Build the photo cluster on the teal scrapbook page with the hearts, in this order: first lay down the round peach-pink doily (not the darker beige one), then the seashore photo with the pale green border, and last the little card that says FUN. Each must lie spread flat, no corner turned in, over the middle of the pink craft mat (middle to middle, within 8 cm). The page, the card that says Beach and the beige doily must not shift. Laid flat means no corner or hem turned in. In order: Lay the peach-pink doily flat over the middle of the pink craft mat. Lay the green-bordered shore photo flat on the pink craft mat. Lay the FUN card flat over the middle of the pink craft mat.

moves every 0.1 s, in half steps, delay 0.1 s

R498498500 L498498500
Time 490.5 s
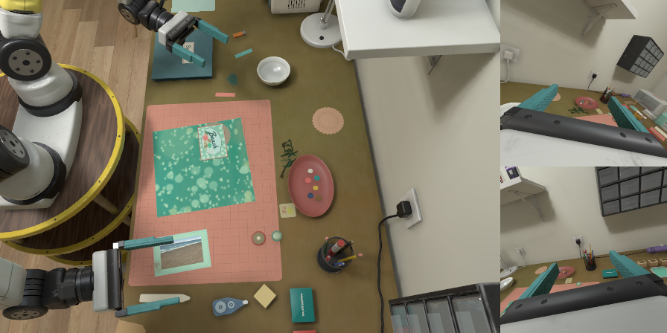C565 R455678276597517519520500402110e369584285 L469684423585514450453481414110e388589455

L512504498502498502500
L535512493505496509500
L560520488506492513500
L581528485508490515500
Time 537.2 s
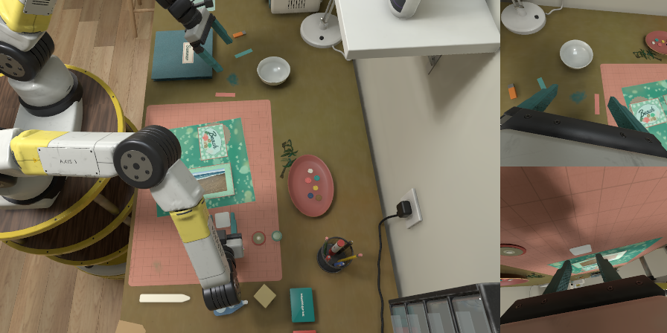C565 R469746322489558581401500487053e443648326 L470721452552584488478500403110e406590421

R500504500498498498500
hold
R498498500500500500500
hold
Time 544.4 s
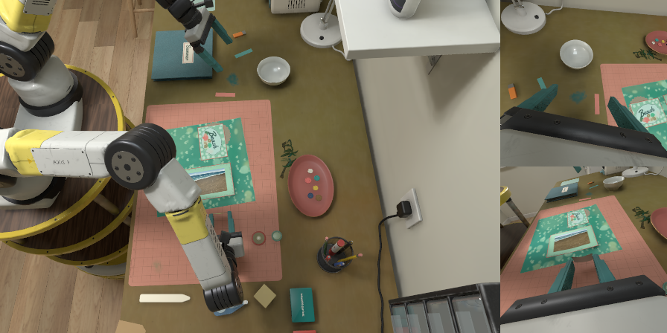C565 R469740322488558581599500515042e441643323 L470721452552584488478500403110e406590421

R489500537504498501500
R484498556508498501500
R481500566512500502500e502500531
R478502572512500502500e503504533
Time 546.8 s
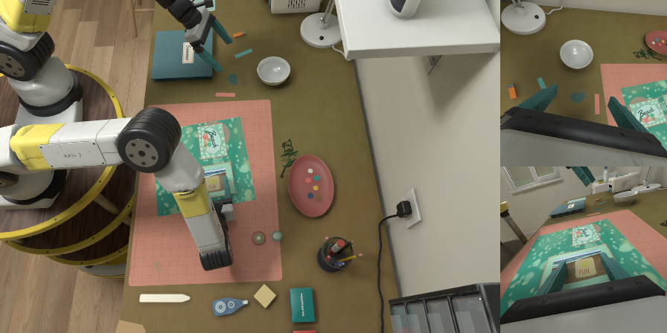C565 R461748352486542590599500515072e443647334 L470721452552584488478500403110e406590421

R501474496498502500500
R502448488496504499500
R508432469492510501500e486440502
R515428448488518502538e480434499
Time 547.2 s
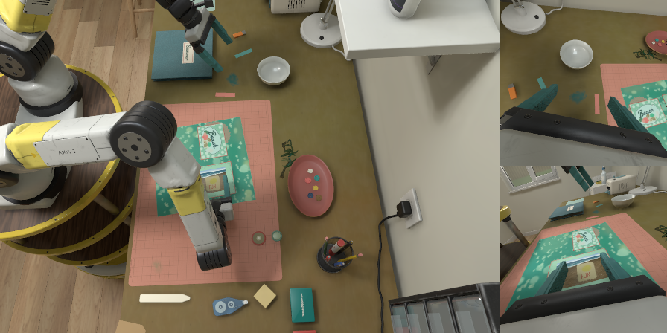C565 R462738349490545589599501511072e441638335 L470721452552584488478500403110e406590421

R519432434484522502500e479438489
R523442424484522502500e480446485
R526454417482524501500e482458481
R528462413481526503500e484466482
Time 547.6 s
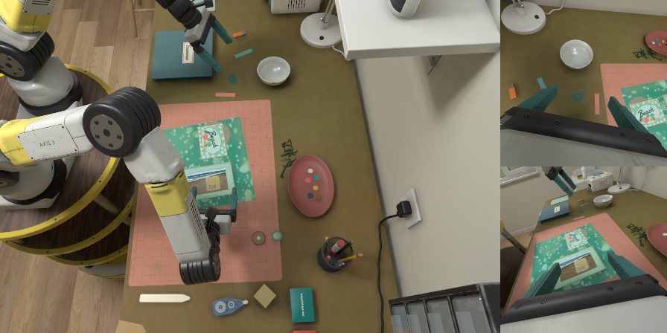C565 R467725332505556582600502493110e436625332 L470721452552584488478500403110e406590421

R529468411481526503500e486474482
R529476409480526501500e490482482
R529482409482524501500e493490481
R527486411482522501500e497496479
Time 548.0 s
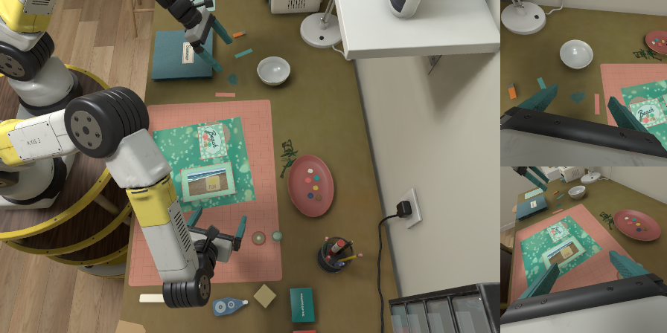C565 R474720315517567573597502475110e434621329 L470721452552584488478500403110e406590421

R522492428484520502500e497498490
R515496452488518500500e498498498
R508498475492512501500
R501498492
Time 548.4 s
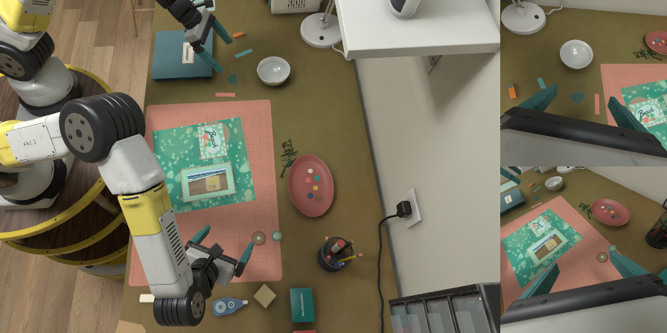C565 R478719300526574562592500461110e433619326 L470721452552584488478500403110e406590421

hold
hold
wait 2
R497500504
hold
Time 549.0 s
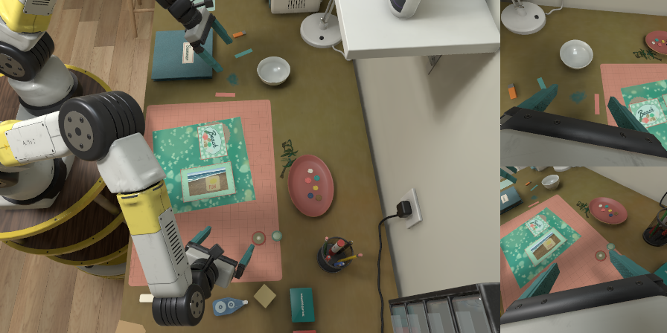C565 R479719300526575561592500461110e432619326 L470721452552584488478500403110e406590421

R498498502
hold
hold
hold
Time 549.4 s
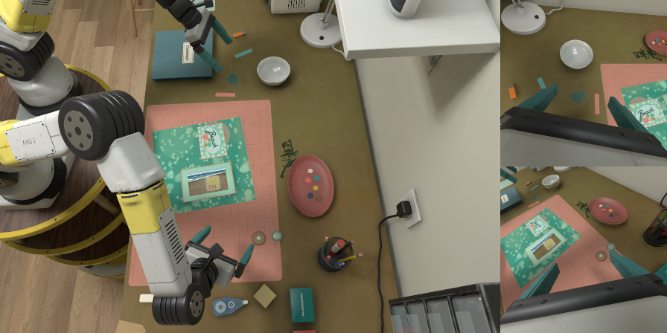C565 R478719301526575561592500461110e432619326 L470721452552584488478500403110e406590421

hold
hold
hold
hold
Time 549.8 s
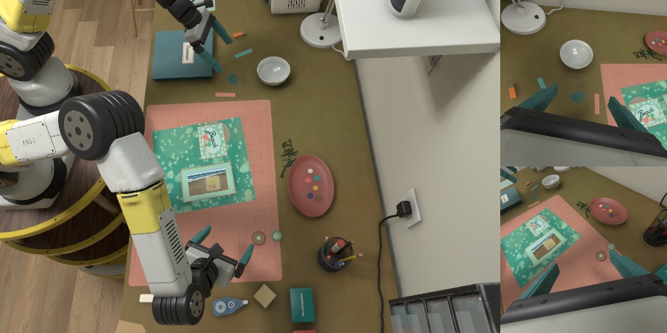C565 R478719301526575561592500461110e432619326 L470721452552584488478500403110e406590421

done
